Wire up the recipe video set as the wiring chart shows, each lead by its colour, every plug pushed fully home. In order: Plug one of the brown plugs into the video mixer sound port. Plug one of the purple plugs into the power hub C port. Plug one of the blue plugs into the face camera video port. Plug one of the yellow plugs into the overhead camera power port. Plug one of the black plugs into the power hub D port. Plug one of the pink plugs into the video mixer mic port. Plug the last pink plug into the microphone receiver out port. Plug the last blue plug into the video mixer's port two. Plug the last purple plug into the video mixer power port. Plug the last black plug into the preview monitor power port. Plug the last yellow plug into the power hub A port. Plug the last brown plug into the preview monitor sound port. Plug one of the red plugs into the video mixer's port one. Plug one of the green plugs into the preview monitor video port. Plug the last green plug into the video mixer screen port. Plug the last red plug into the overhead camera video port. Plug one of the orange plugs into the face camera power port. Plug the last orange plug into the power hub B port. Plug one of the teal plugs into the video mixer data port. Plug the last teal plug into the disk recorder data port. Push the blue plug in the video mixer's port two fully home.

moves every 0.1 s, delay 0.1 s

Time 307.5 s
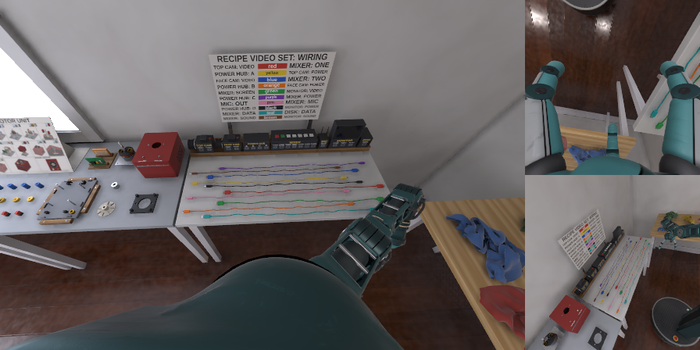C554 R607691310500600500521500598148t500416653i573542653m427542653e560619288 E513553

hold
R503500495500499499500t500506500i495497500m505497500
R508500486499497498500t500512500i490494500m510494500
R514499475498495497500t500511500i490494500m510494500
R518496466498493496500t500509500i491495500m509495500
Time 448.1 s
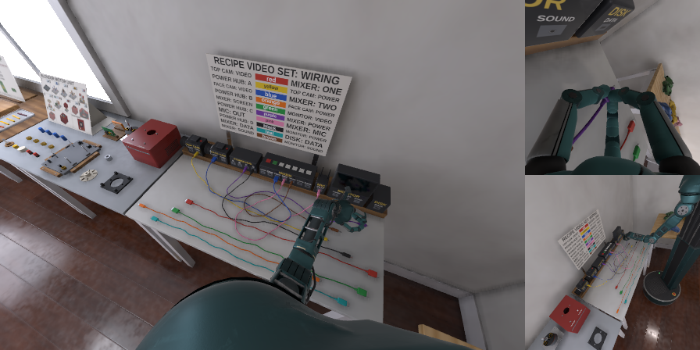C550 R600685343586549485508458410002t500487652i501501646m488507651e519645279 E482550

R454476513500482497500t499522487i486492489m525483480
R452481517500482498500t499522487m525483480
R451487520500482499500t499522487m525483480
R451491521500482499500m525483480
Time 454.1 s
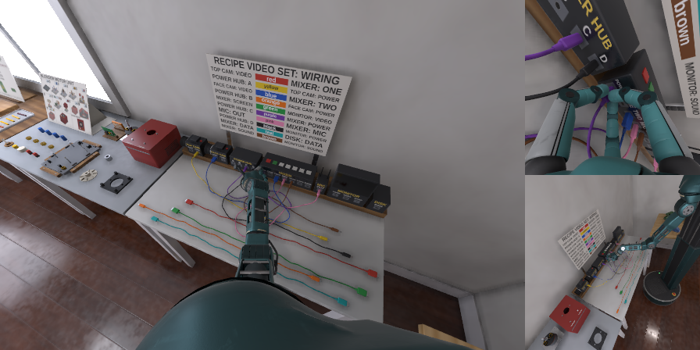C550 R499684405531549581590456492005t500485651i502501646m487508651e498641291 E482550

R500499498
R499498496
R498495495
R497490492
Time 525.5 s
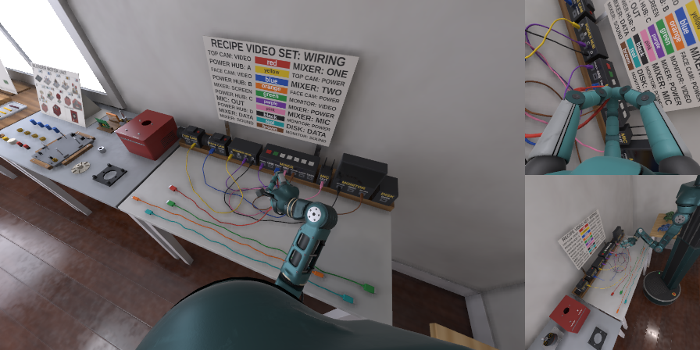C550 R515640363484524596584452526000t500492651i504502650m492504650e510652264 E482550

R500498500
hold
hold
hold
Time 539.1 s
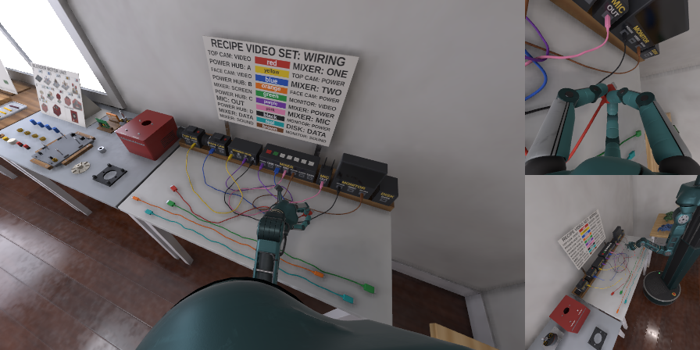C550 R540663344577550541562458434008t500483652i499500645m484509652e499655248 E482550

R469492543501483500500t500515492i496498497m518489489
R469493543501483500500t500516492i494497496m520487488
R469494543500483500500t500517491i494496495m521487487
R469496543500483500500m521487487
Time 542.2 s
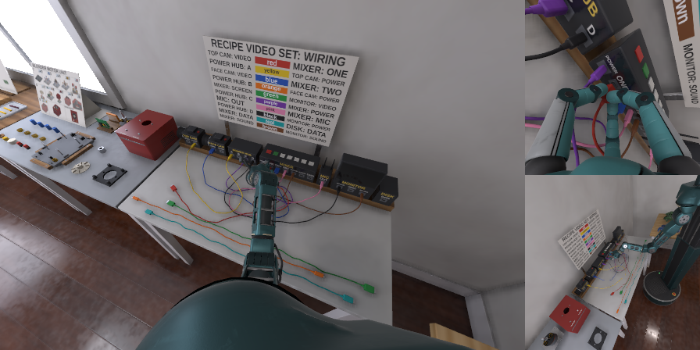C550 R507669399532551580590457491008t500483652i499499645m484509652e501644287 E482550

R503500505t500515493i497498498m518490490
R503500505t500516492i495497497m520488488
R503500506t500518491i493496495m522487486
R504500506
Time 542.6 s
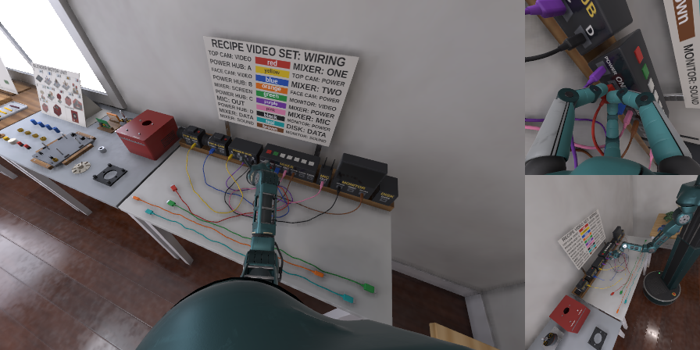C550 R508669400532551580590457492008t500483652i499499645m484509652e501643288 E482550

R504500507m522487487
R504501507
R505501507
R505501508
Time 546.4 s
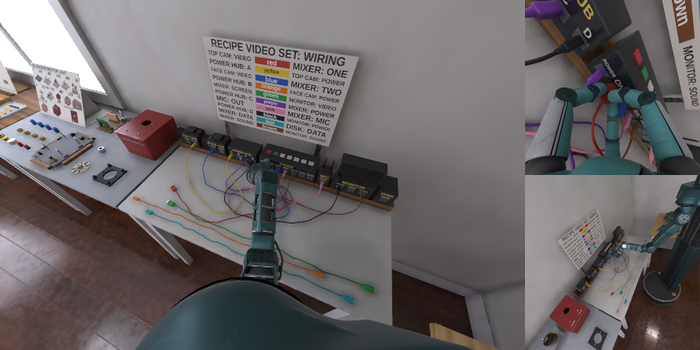C550 R507669401532551580590457491011t500480652i501501645m482510652e501643288 E482550

R498495495
R496490492t500501500
R496485490t500499500i502501500m499501500
R495480488t500499500i509505503
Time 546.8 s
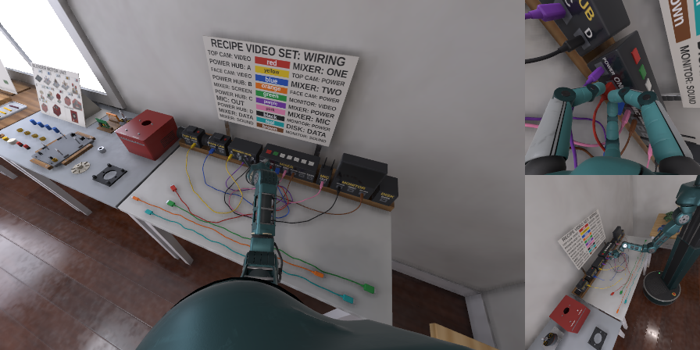C550 R507667399532551580590457491013t500479652i501501645m482511652e501644287 E482550

R496479486500501500500t500498500i514508506m499501501
R505487480500506500500i514508506
R516497474500511500500t500499500i511506504
R524504467500515501500i507504502
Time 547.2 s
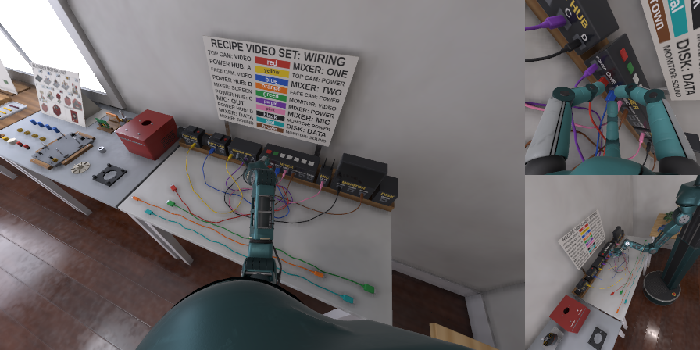C550 R506659392535551579590457488024t500478652i513507650m480511652e500646283 E482550

R529505462500517501500i504502502
R530505459499518500500i502501501
R530504458499519500500
R529504459500519500500
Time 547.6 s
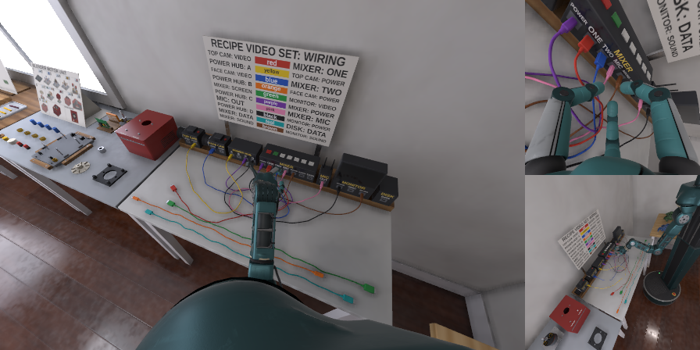C550 R518661376551552568585458468029t500477652i520511652m480511652e500651271 E482550

R529504459500519500500
R529504459500519500500
R529504459499519500500
R528505459499519500500
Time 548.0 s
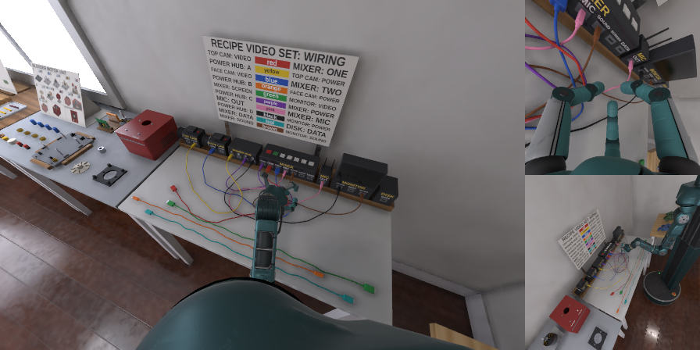C550 R532663358568553551573459446029t500477652i520511652m480511652e500654259 E482550

R528505460500519500500
R527505460500518500500
R527505460499518500500
R527505460499519500500
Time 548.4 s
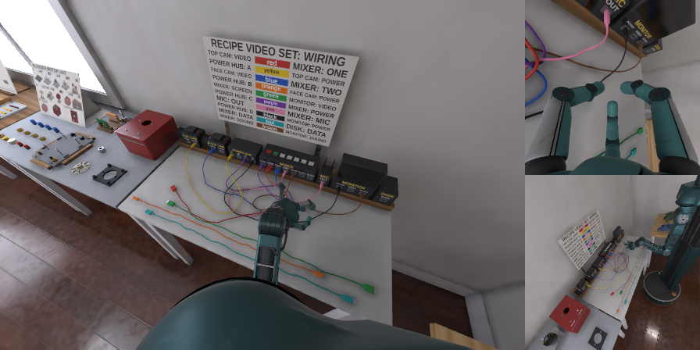C550 R544665340579553531556459428029t500477652i520511652m480511652e500655250 E482550

R526505460500519499500
R525506461500519499500
R525507461500519500500
R525509461499518500500
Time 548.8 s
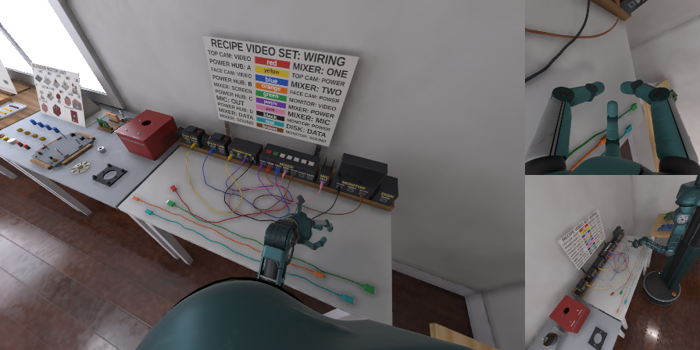C550 R556667322584553508534459416029t500477652i520511652m480511652e498655243 E482550

R525510462499518500500
R524512462499519500500
R523514464499518499500
R519514468499516499500
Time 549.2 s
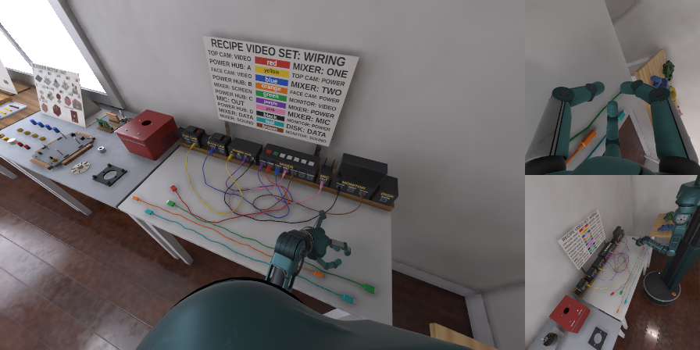C550 R567671305583554485510458410029t500477652i520511652m480511652e497655240 E482550

R515513475500513500500
R510509483500508500500
R506505490500505500500
R502503496
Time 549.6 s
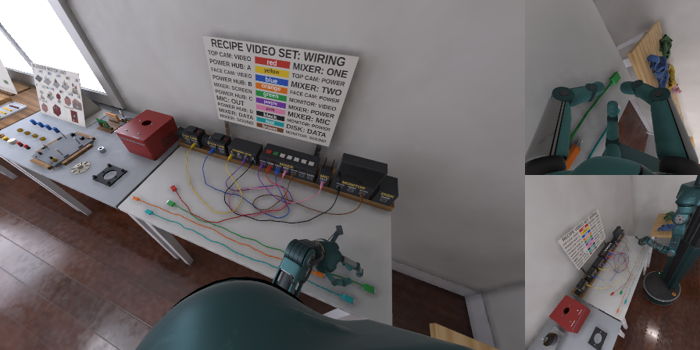C550 R574677293579553469493458410029t500477652i520511652m480511652e496655239 E482550

R501501499
hold
hold
R500500500
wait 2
R510502494500501499500
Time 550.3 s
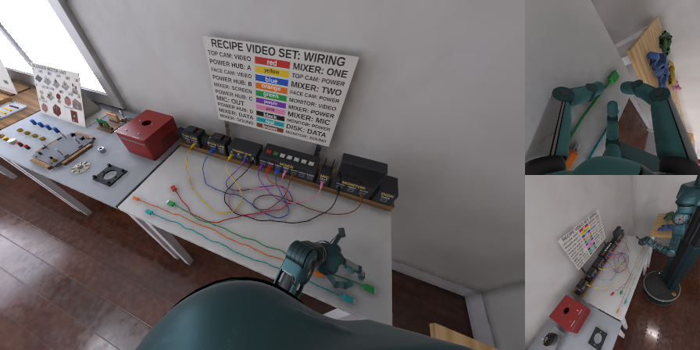C550 R574677292578553467491458410029t500477652i520511652m480511652e496655239 E482550

R521504489
R526505488
R525506489499500500500
R518508491
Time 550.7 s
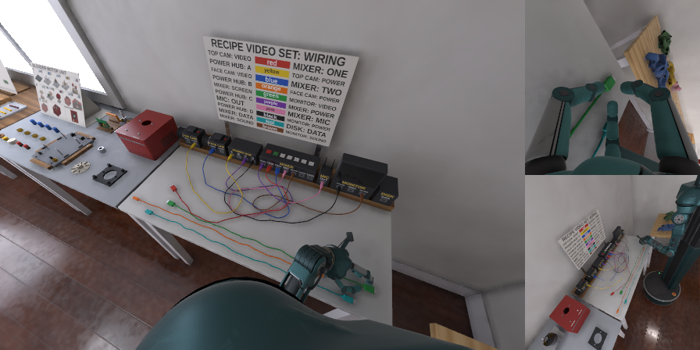C550 R582679288578553466490458410029t500477652i520511652m480511652e496655240 E482550

R511510495500500500500
R505509498
R501507499
R500504500
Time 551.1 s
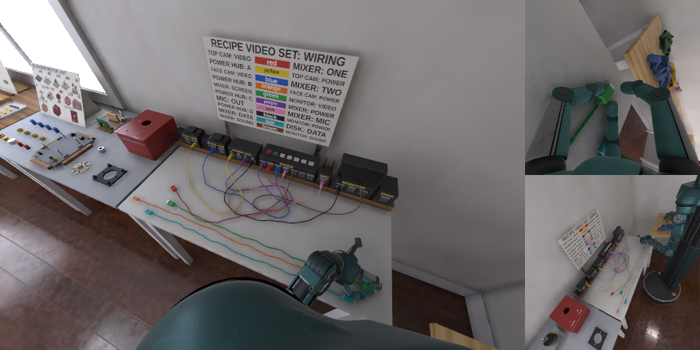C550 R587683286578553466490457410029t500477652i520511652m480511652e496655241 E482550

R500503500
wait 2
Rt500501500i498499500m502499500
Rt500504500i496498500m504498500
hold
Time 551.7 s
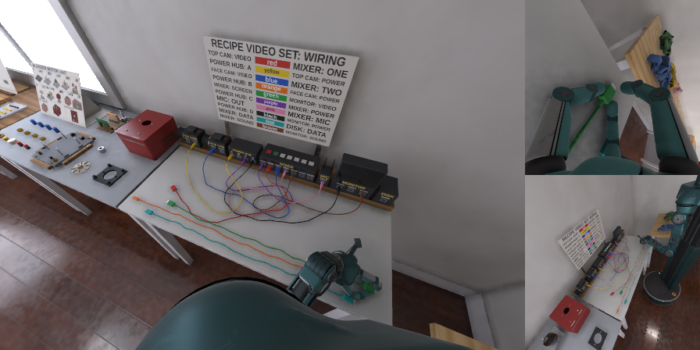C550 R588683286578552466490457410028t500478652i519511652m481511652e496655241 E482550

Rt500501501i496498500m501499500
Rt500498500i496498500m499501500
Ri496498500
Rt500498500i496498500
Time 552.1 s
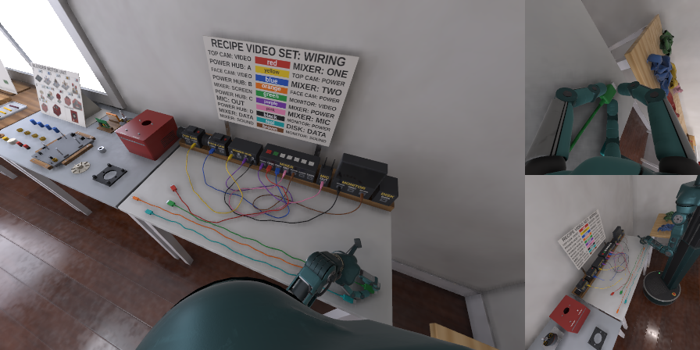C550 R588684286578552466490457410021t500480652i515509652m483510652e496655241 E482550

Ri496498500
R499501500i496498500
Rt500507497i490495494m510494495
Rt500515493i481489486m520488488
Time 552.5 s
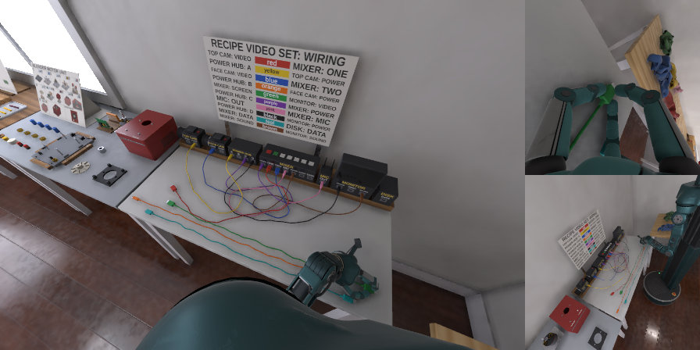C550 R588684286578552466490457410019t500480652i511506653m483510652e496655241 E482550

Rt500522488i476486480m527484481
Rt500515492i490494492m519489488
Rt500514494i496498498m518490490
R500500500
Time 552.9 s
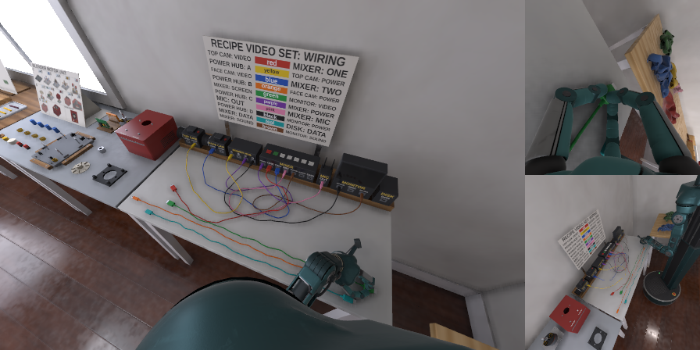C550 R587684286578552466490457410008t500482651i499499644m485509651e496655241 E482550

R500496500
R500491500t500514493m518489489
R500487500m518489489
R499485501
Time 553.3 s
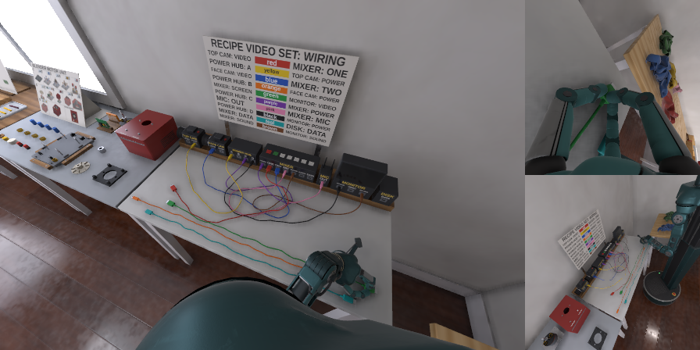C550 R587682285578553466490457410008t500482651i499499645m485509651e496655241 E482550

R499489501
hold
Rm518488489
Rm518488489
R501499500m517488489
R501495503500497500500m517488489
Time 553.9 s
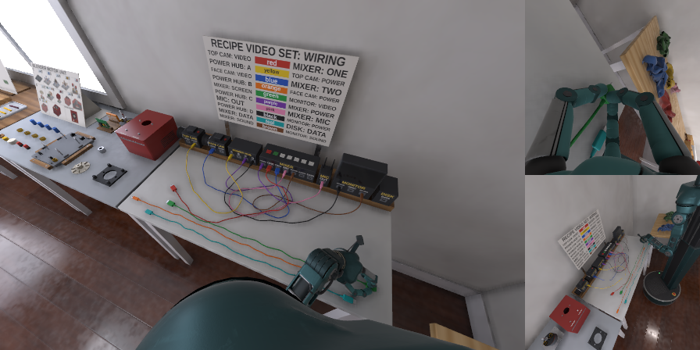C550 R587678286578553466490457410008t500482651i499499645m485509651e497655242 E482550

R500490508500493500500i497498498m517488489
R500485513500489499500m517488489
R500481517500485499500m517488489
R500481522500483499500m517487489
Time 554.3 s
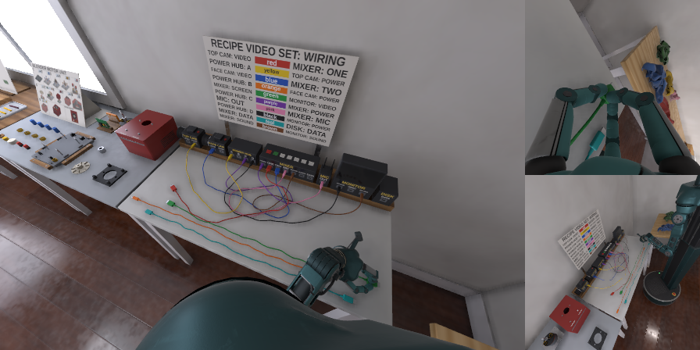C550 R587674289581552473498457410008t500482651i499499645m485509651e497655242 E482550

R501483526500482499500m517487489
R501486528500481499500m517487489
R501489530500481499500m517487489
R501491532500481499500m517487489
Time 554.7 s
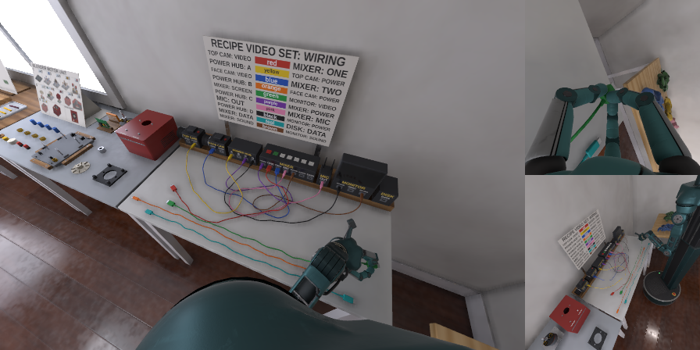C550 R587667300586551496521457412008t500482651i499499645m485509651e498655244 E482550

R501492533500482500500m517487489
R501493533500482500500i498498498m517487489
R501495533500481500500i498498498m517487489
R501496533500481500500m517486489
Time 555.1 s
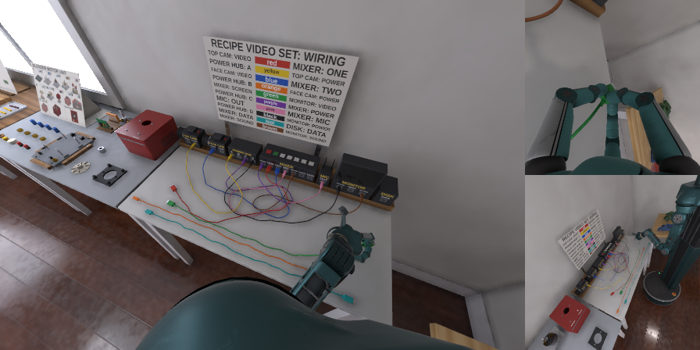C550 R588663315584550519544456421008t500482651i499499645m485509651e504655249 E482550

R501497534501481500500i498498499m516486489
R501498534501481500500i498498499m516486489
R502498533500481500500i498498499m516486489
R502499532500481500500t499515492i498498499m516486489
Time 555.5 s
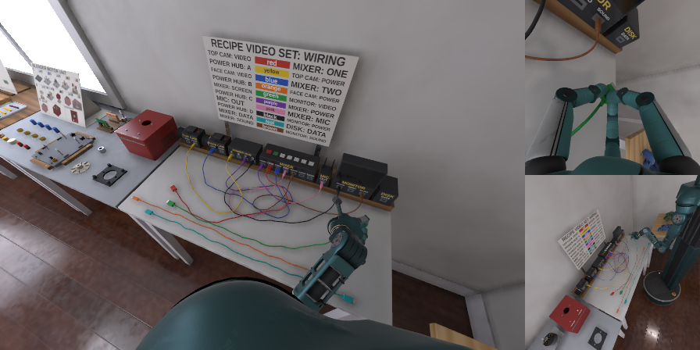C550 R588662330576550542564457437008t500482651i499499645m485509651e511654255 E482550

R502501532500481500500i498498499m516486489
R502503531500482500500i498498499m516486489
R503505530500482500500t499516492i497497498m518485488
R504507529500481501500t499518490i494496495m520483485
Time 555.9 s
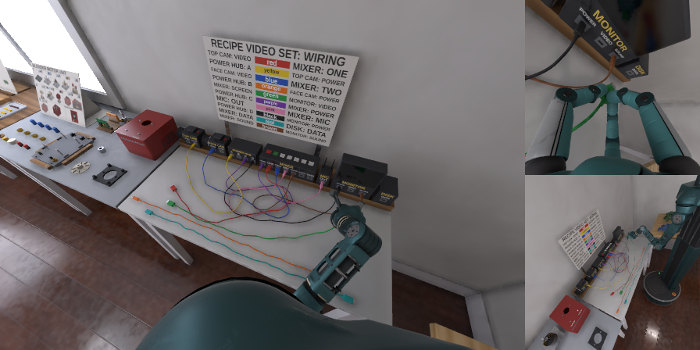C550 R588662345561550561579456457008t500482651i499499645m485509651e520651262 E482550

R504509528500481501500t499516492i497497498m517485488
R504511524500483501500t499518490i494496496m520483485
R504510519499486501500t499520489i492495494m523482483
R503508513499490500500t499521488i491494493m524481482
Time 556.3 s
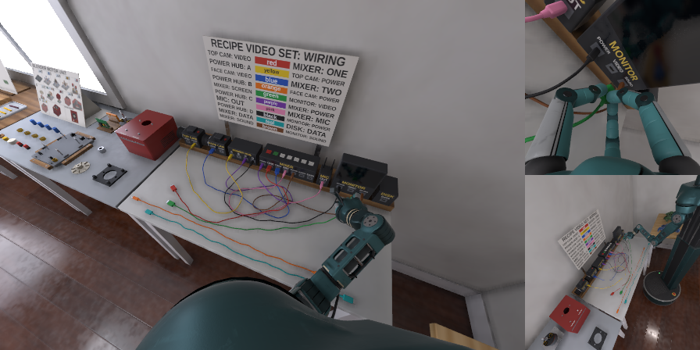C550 R589666357542550576588457479008t500482651i499499645m485509651e530645269 E482550

R502505509500494500500t499521488i491494493m524481482
R501503505500497500500t499516491i498498498m517484487
R501501502500498500500t499515492i499499499m516485489
R500501501t499515492i499499499m516485488
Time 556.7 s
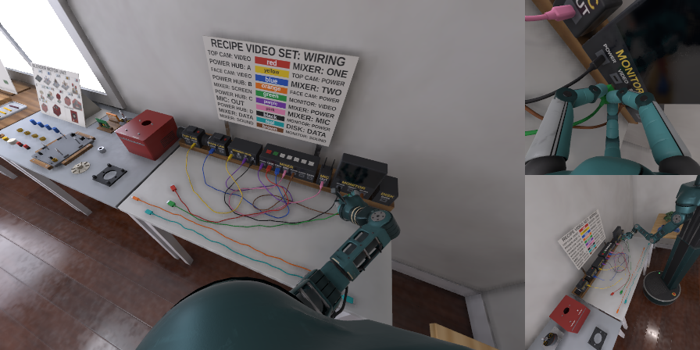C550 R590669362534550579590457489008t500482651i499499645m485509651e535641273 E482550

Rt500514494i493496496m519489489
hold
hold
Rt500515493i493496495m520488489
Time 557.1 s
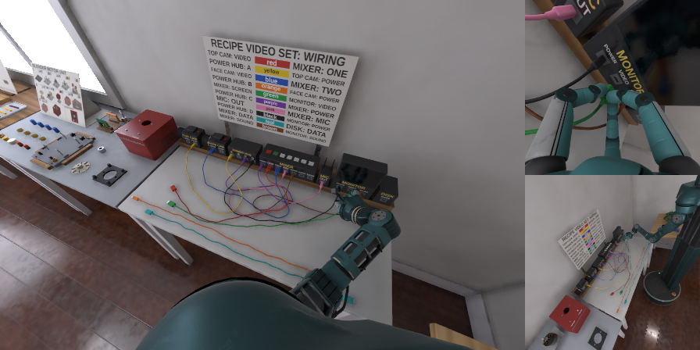C550 R590669362533550580590457490008t500482652i499499645m485509651e535641273 E482550

hold
hold
R501500501
R501500503
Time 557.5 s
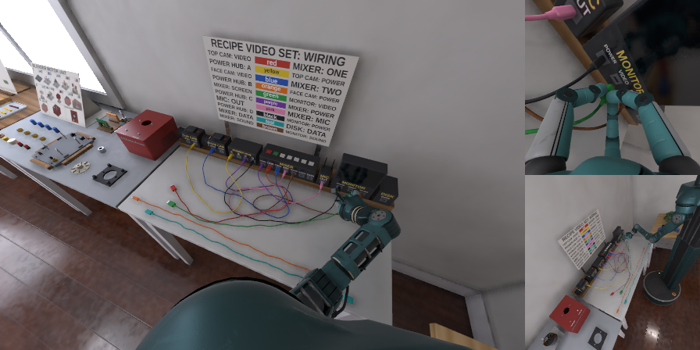C550 R590669362533550580590457490008t500482652i498499645m485509652e535641273 E482550

R501499505t500516492m521488487
R501499506
R501500506
R501500505
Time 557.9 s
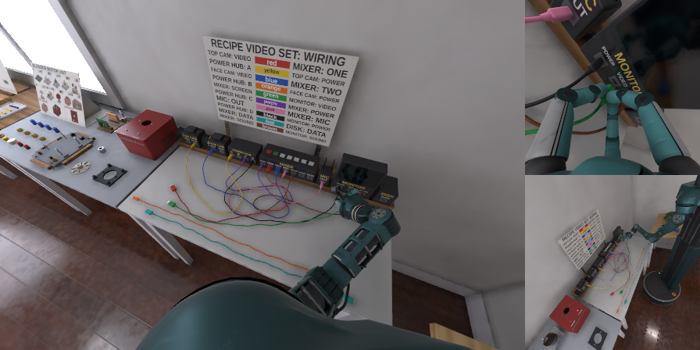C550 R590669364533550580590457490008t500482652i498499645m485509652e536640275 E482550

R501500505
R501500505
R502500505
R502501506500499500500t500518491i490495493m523487485
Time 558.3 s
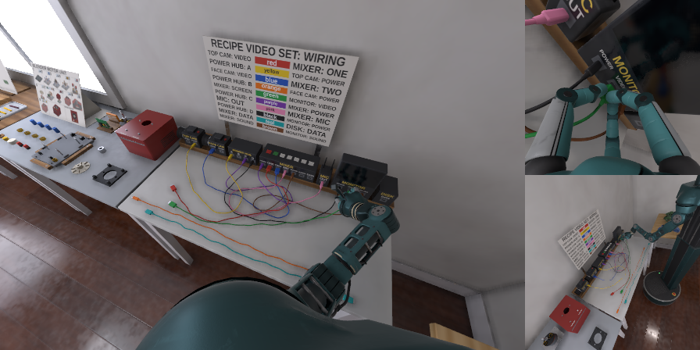C550 R591669366533551580590457490008t500482652i498499645m485509652e537639276 E482550

R503502508t500521489i488493490m526485482
R503502509t500523488i486492489m528484480
R503501510
R504501511
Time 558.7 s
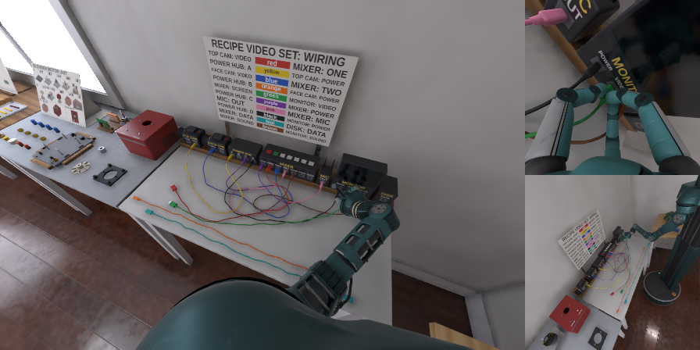C550 R592669368532551580590457491008t500482652i498499645m485509652e539638278 E482550

R505502512
R504502511
hold
hold
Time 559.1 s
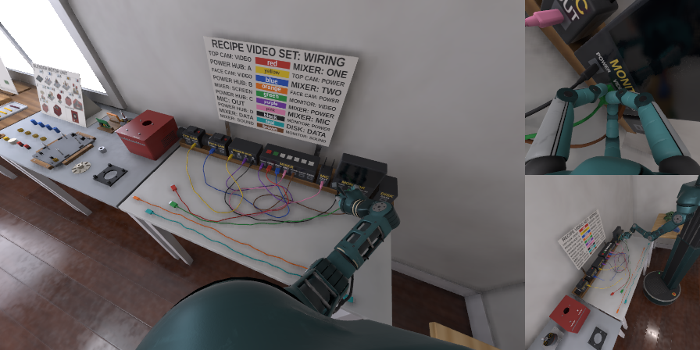C550 R592669369532551580590458491009t500482652i497499644m485509652e540637280 E482550

R502501504
R500500499t500517491i490494492m522487486
R500500498t500506497i496498497m508495496
Rt500499500i500500499m499500500
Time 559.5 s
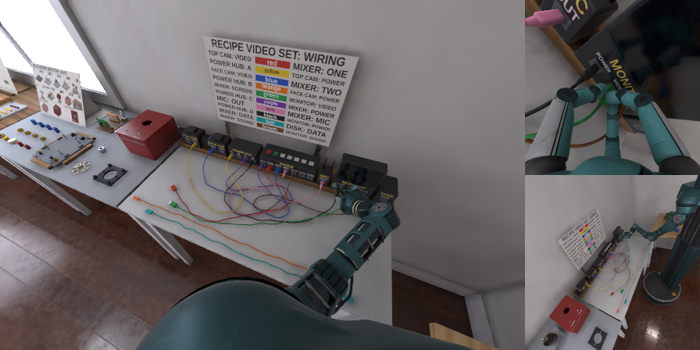C550 R592669368532551580590457491009t500482652i497499645m485509652e539637278 E482550

Rt500499500i501501500
Rt500499500i502501500m499501500
Rt500498499i503502500m499501499
Rt500497499i503502500m498501499
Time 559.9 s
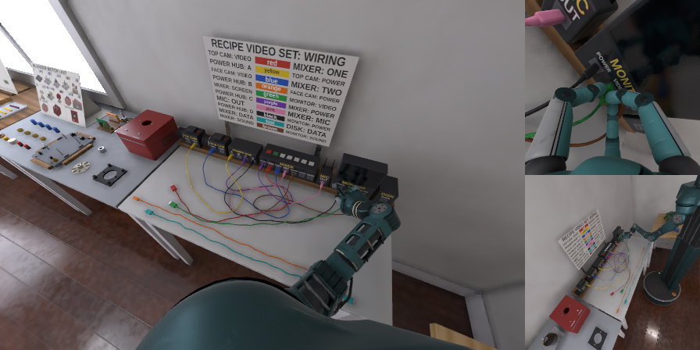C550 R592669368532551580590457491012t500480652i498499645m483510652e538638277 E482550

hold
Rt500499500m498501500
Rt500501501i511506505
R500499498i514508506m498501501
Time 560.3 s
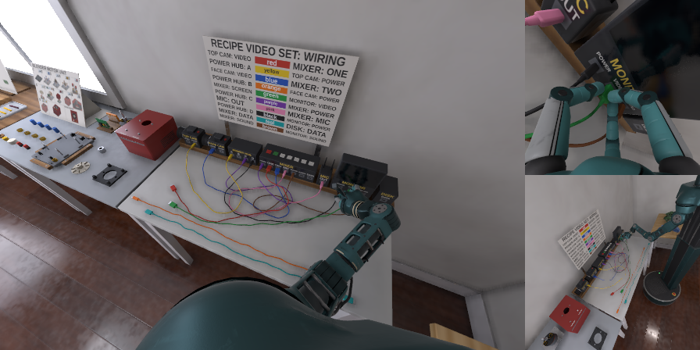C550 R592669367532551580590457491014t500477651i501501644m482511651e538638277 E482550

R499498497i514508506
R498495495i509505504m498501501
R497490492i505503502m499501501
R495485490m500500501
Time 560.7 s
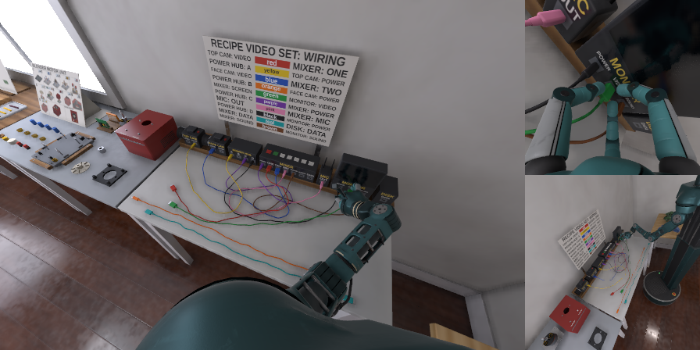C550 R591668366532551580590457491025t500478652i515509651m480511652e538638276 E482550

R495480488m501499500
R493479488t500499500i502501501m500500499
R481488493500496501500i502501500
R468497499500492501500m499500500
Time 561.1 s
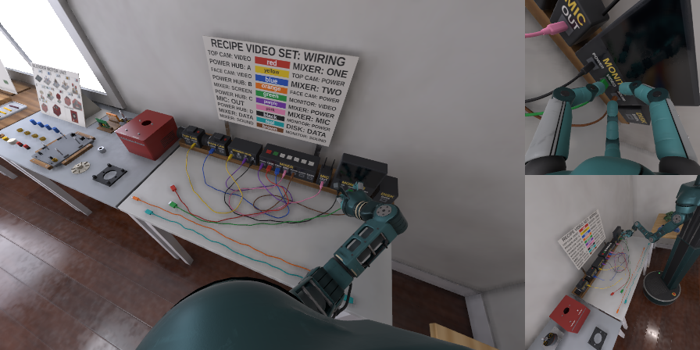C550 R589660361532551580590457491027t500478652i518510652m481511652e536641274 E482550

R457502502500489500500i501501500
R449503502500486500500
R447504502500485500500
R447503502500486500500
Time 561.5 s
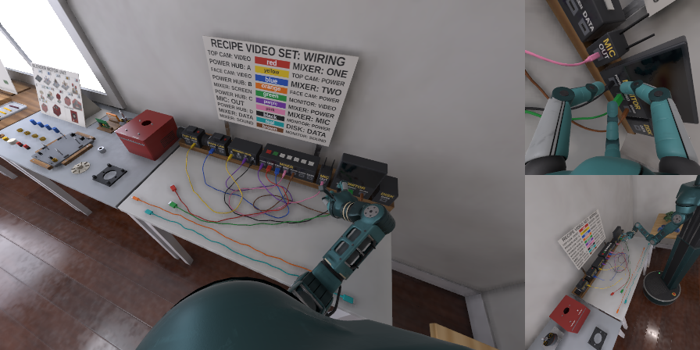C550 R571660361520551584591458505029t500477652i520511652m480512652e529644272 E482550

R447503501500486501500
R447503501500486501500
R447503501500486500500
R447503501500485500500
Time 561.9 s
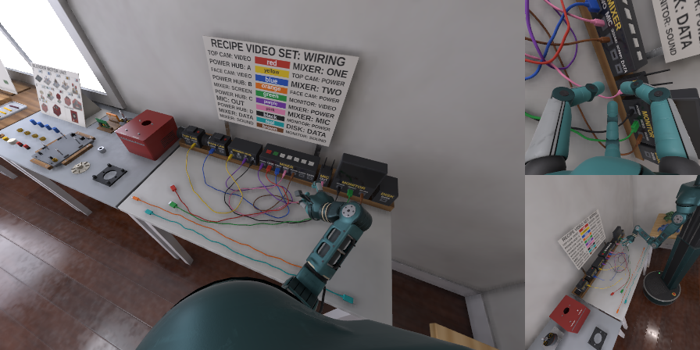C550 R548661362502551586588458523030t500477652i520511652m480512652e521648270 E482550

R447503501500485501500
R447503500499486501500
R447502500499486500500
R447502500500486500500
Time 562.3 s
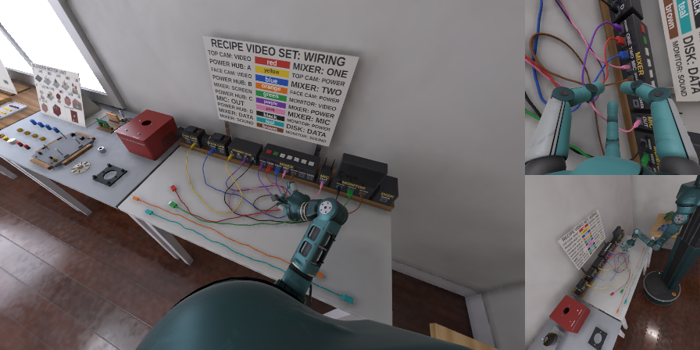C550 R524662362484552584581459541030t500477652i520511652m480512652e515650269 E482550

R447503500500486501500
R447503499500486501500
R447503499500486500500
R447503499500486500500
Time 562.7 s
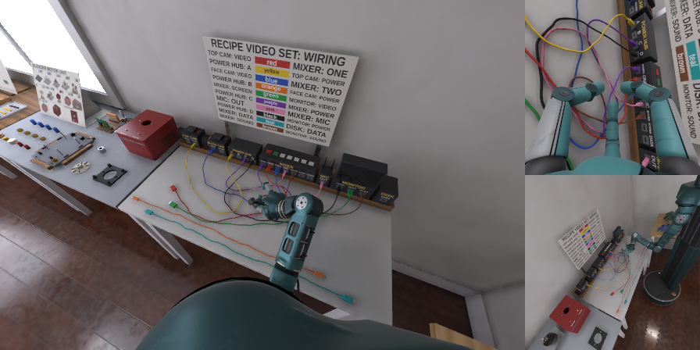C550 R501664361467552579571459557030t500477652i520511652m480512652e509651269 E482550

R447503498500486501500
R448503498500486501500
R448504498500486500500
R447505498500486500500
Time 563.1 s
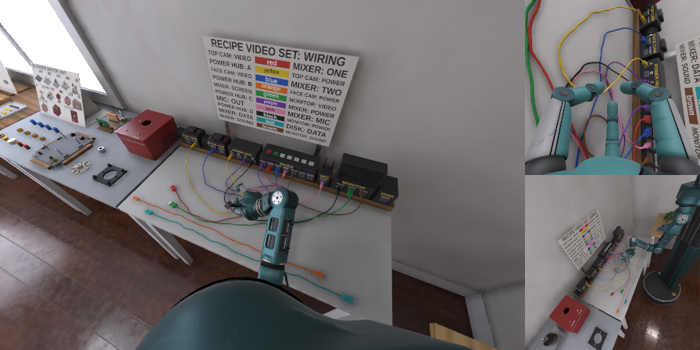C550 R477665360451552571558459570030t500477652i520511652m480512652e504651271 E482550

R447505497500486500500
R448506497500487500500
R448508496500487500500
R447509496500487500500
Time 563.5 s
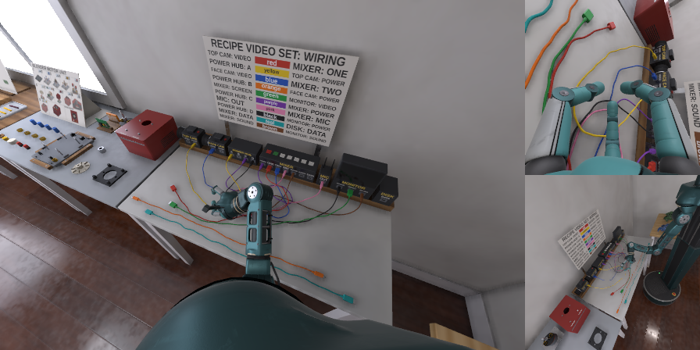C550 R454668359439552559543459580030t500477652i520511652m480512652e498649275 E482550

R448511496500487499500
R450513495500487499500
R457514495500489500500
R466512496500491500500
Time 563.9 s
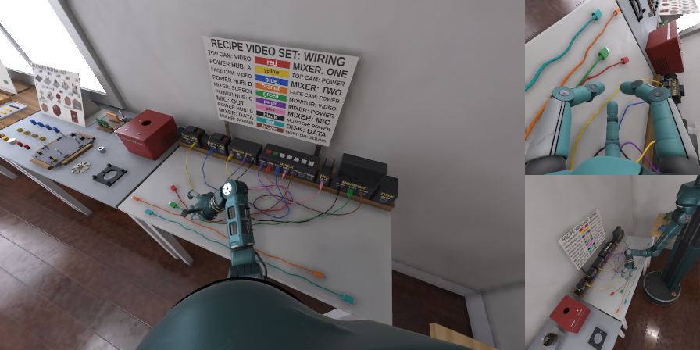C550 R431672356429553547526458587030t500477652i520511652m480512652e491646281 E482550

R478509497500494499500
R488505498500497499500
R495503499500499500500
R498501500
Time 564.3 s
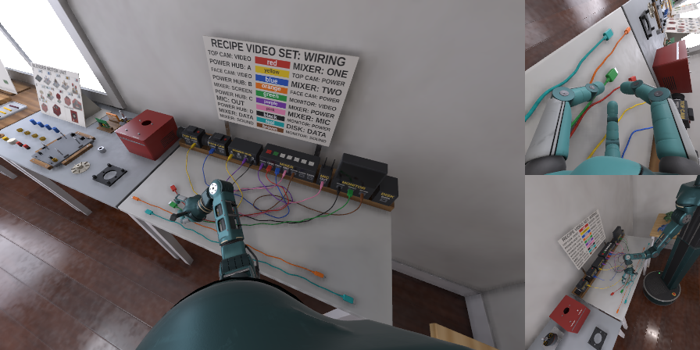C550 R420677355425553540518458589030t500477652i520511652m480512652e486644284 E482550

hold
hold
R500500500
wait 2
R489503505
